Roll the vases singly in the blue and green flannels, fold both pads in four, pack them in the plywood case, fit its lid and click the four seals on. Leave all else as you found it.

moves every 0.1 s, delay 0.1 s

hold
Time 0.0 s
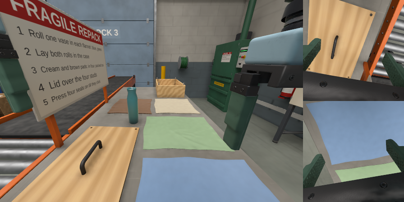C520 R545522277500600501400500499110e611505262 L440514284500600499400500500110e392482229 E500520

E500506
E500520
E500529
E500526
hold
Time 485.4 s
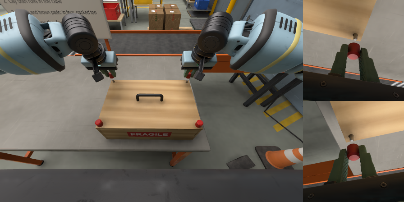C553 R544576348501593537400501500020e610532289 L457577347501592538400500501021e391530286 E500553

R501505501 L499504500
R500506500 L500505500
R500506500 L500505500
R500506500 L500506500
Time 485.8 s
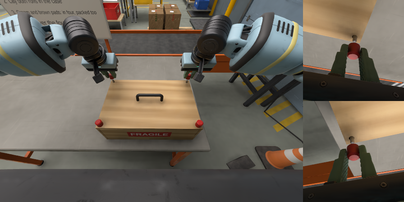C553 R544578348501593537400500500020e610533289 L457578347501593538400500501021e391531286 E500553

R500505500 L500506500
R500504500 L500505500
R500504500 L500503500
R500504500 L500503500
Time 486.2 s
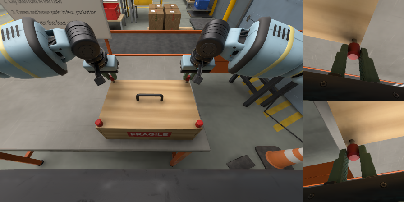C553 R544580348501593537400501500020e611534289 L457581347500592538400500501021e391532286 E500553

R500504500 L500504500
R500506500 L500505500
R500500501500500500500 L500500501
R500500500
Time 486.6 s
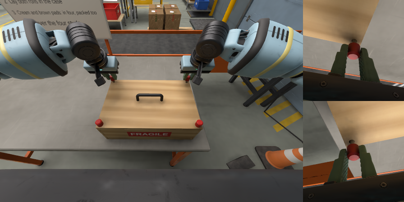C553 R544580349500593538400500500020e611535289 L457581348501592539400500501021e391533286 E500553

L500500501
hold
hold
hold
hold
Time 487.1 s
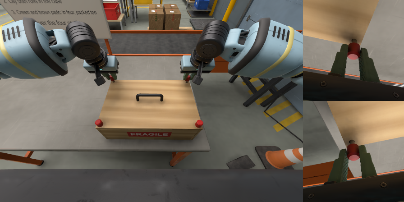C553 R544580348501593537400500500020e611535289 L457581347501592538400500501021e391533286 E500553

R500501499499500500500 L500501499
R500502499 L500502499
R500503499 L501502498
R499503498 L501503498
hold
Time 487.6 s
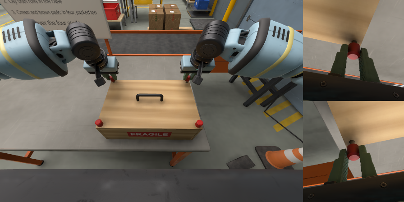C553 R544580348501593537400500500020e611535289 L457582347500593538400500501021e391533286 E500553

R500501500
L500501500
R500501500 L500502500
R500502500 L500503500
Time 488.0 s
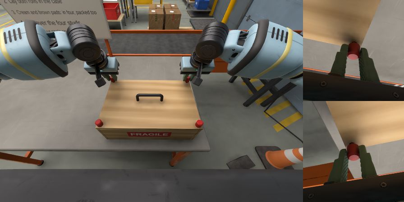C553 R544581348501593537400500500020e611535289 L457582347501593538400500501021e391533286 E500553

R500502500 L500503500
R500502500 L500503500
R500502500 L500502500
R500503500 L500502500
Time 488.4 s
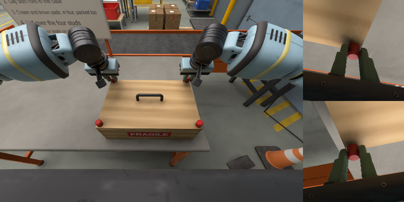C553 R544582348501593537400500500020e611535289 L457583347501592538400500501021e391534286 E500553

L500503500
R500501500
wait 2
R500502500 L500503500
R500504500 L500506500
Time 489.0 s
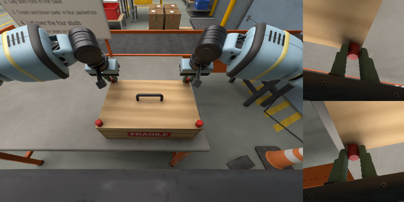C553 R544582348501593537400500500020e611536289 L457584347501592538400500501021e391534286 E500553

R500507500 L500509500
R500510500 L500512500
R500513500 L500514500
R500515500 L500516500
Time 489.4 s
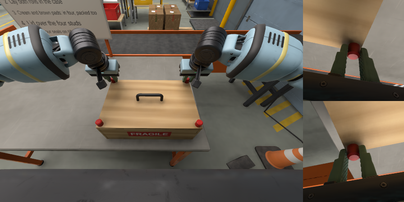C552 R544583348500592538400500501020e611537289 L457584348501592540400500501021e391535286 E500553

R500515500 L500517500
R500516500
R500517500 L500517500
L500518500
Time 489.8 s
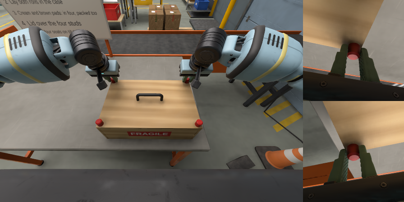C552 R544583349500592539400500501020e611537289 L457584348501591541400500501021e391535286 E500553

R500518500
hold
L500517500
L500518500
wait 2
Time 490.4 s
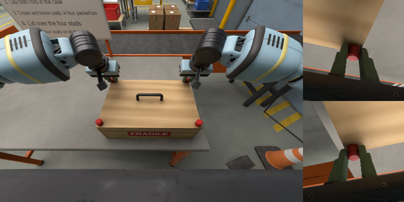C552 R544583349500592540400500501020e611537289 L457585348501591541400500501021e391536286 E500553

R500517500
R500515500 L500515500
R500512500 L500512500
R500509500 L500509500
R500506500 L500506500
R500503500 L500503500
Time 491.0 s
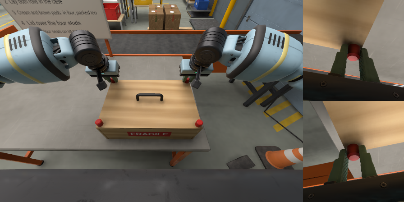C553 R544583348500592539400500501020e611537289 L457584347501592540400500501021e391535286 E500553

R500500500 L500500500
R500497501 L500497500
R500495501 L500495501
R500494501 L500494501
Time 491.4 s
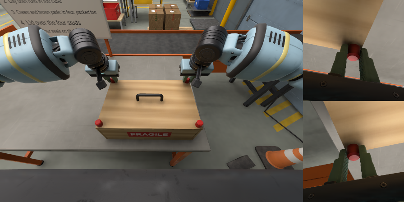C553 R544583347500593536400500500020e611536288 L457584347501592538400500501021e391535285 E500553

R500496500 L500496500
R500499499 L500499499
hold
hold
